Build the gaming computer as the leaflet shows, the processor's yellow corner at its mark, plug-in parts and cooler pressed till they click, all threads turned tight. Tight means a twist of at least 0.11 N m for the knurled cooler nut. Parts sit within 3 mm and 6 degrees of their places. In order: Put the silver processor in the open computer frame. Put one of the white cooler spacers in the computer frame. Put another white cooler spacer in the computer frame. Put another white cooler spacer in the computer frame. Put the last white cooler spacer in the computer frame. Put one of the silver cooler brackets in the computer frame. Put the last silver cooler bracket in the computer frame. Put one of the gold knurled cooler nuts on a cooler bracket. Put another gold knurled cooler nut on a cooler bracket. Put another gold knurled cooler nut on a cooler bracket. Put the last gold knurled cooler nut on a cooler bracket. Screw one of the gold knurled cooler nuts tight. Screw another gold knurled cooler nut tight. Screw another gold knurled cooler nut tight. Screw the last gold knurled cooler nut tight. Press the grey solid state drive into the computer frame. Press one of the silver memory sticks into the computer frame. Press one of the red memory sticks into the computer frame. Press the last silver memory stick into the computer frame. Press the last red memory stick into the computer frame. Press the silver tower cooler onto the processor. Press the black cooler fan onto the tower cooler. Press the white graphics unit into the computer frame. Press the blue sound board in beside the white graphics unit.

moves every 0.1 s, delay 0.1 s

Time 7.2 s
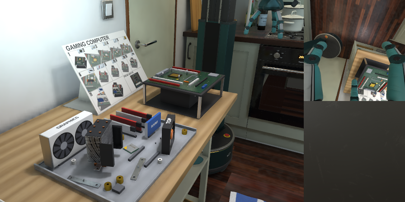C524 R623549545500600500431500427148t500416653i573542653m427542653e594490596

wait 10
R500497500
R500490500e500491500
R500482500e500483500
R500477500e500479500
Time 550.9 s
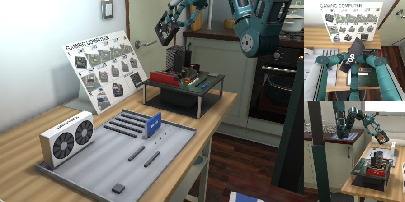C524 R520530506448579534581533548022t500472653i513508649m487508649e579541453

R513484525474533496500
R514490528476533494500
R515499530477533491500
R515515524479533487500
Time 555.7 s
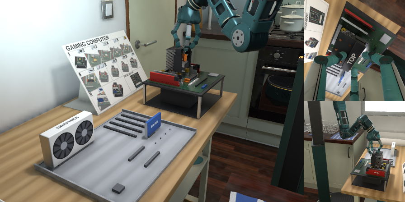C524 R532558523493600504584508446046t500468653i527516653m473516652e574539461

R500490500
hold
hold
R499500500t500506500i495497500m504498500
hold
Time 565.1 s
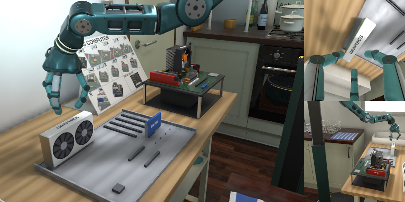C524 R437576416492599487586500448060t500462652i533519652m467519653e521513427

R499502500
R500509500e500509500
R501516500e501518500
R501519500e501522500
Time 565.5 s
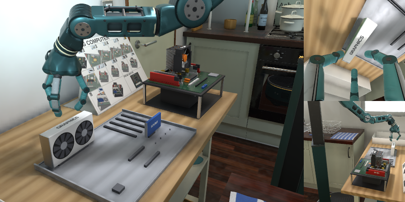C524 R436579416492599487586500448060t500462652i533519652m467519653e521514427

R499514500e500516500
hold
hold
hold
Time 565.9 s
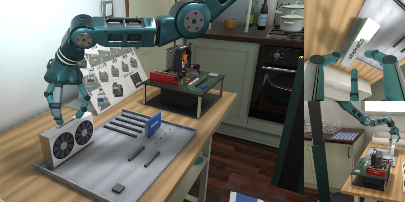C524 R436583416492599487586500448060t500462652i533519652m467519653e521521427

hold
hold
R500514500
R500526500500499500500
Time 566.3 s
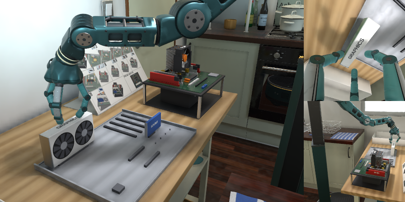C524 R436584416492599487586500448060t500462652i533519652m467519653e521520427

R501527500
R500518500
R500509500
R500503500
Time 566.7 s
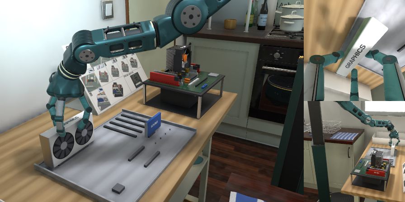C524 R436593416492599487586500449060t500462652i533519652m467519653e519518427

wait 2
Rt500502500i498499500m504498499
Rt500504500i496498500m505497499
Rt500504500i496498500
Rt500504500i496498500m504498500
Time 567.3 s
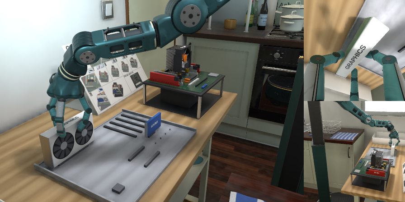C524 R436594416492599487586500449056t500464652i532518652m470518652e519518427

Rt500504500i496498500m499500500
Rt500504500i496497500
Rt500499500i495497500
hold
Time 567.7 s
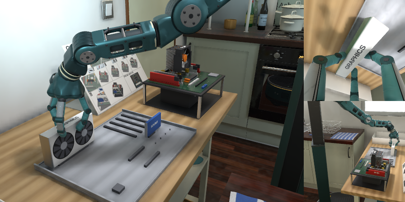C524 R437594416492599487586500449050t500468652i528516653m470517652e519518427

Ri494497499
Ri494497499
Ri494497499
hold
Ri495497499
Ri494497499
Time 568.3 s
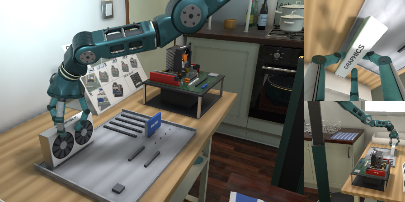C524 R437594416492599487586500449049t500465652i524514653m470517652e519518427

Rt500501500
Rt500501500i494497499
Ri494497499
Rt500501500i494496499
Ri494496499
Ri493496499
Ri493496499
Ri492496498
Ri492495498
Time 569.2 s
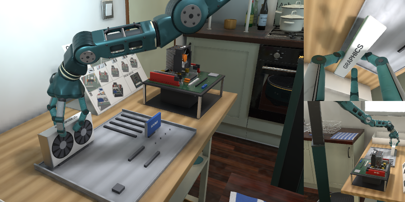C524 R437594416492599487586500449047t500463653i520512654m470517652e519518427

Ri492495498
Ri492495498
Rt500502499i491495498
Ri491495498
Rt500502499i491495498
Rt500502499i490494497
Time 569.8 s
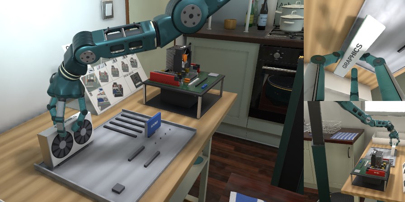C524 R437594416492599487586500449045t500461653i517510655m470517652e519518427

Rt500502499i490494497
Rt500501499i490494497
Rt500501500
Rt500507498i488493493m507496498
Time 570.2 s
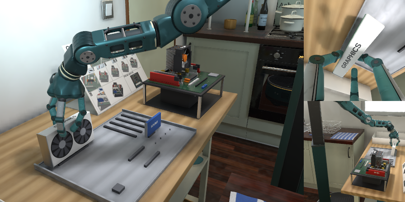C524 R437594416492599487586500449044t500459653i513507655m470517652e519518427

Rt500522494i474485481m524486490
Rt500534487i463478466m536479479
Rt500538484i460477460m532481477
Rt500539484i459477460m518490488
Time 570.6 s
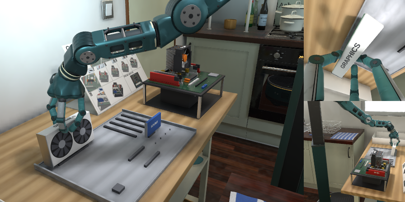C524 R437594417492599487586500449025t500459652i510505653m491505644e519518427

Ri463479464m513492492
R499499499t500540483
hold
R500500499
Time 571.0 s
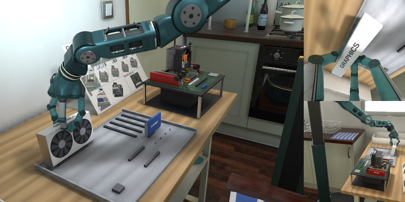C524 R437594416492599487586500449021t500458653i506504653m494504643e519518427

R501500498
R501499498i465478463m512491491
R501499498i465478463m512491491
R501499498i465478464m512491491
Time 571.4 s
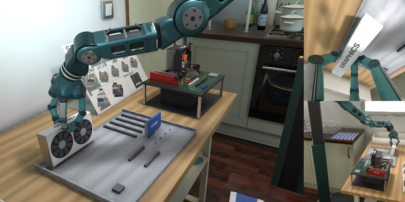C524 R438594416492599487586500449021t500458652i506503652m494504643e520519427

Ri465478464m512491491
Ri466477464m512491491
Ri466477464m511490491
Ri466477464m511490491
Ri466477464m511490491
Ri466477464m511490491
R501497499i466476464m511489491
R501487500500502500500i466476464m511489491
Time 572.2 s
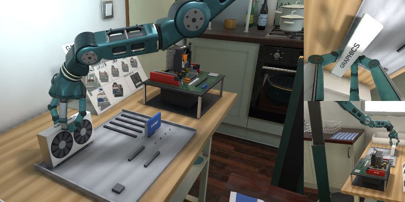C524 R438594416492599487586500449021t500458652i506503652m494504643e521520426

R503476502500505502500i467476464m511489491
R509472509501512507500i467476464m510489490
R517474518502519512500t500541483i467476464m510489491
R522475525501527515500i467476464m510489491
